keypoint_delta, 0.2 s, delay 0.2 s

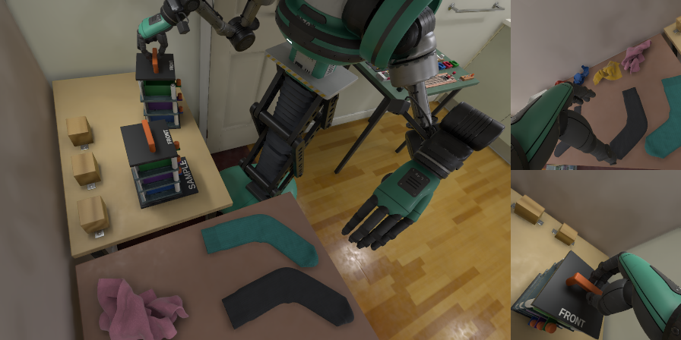R -235 530 799, -4 99 14, -97 -1 -23, 9, tips 15 35 124, 24 59 125, 6 59 125, -10 43 55, -22 42 51. L 295 424 230, 0 100 0, 71 0 70, 96, tips 15 12 123, 21 -106 124, 4 -106 126, -13 -107 122, -28 -104 102. Base. Camera 1599, 15 80 58, 98 -18 0

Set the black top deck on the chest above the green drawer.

R499509500493500499511500503t502521491i498489496m499490496r500499500l500500500 L499500500t500500500m500500500 B500500500
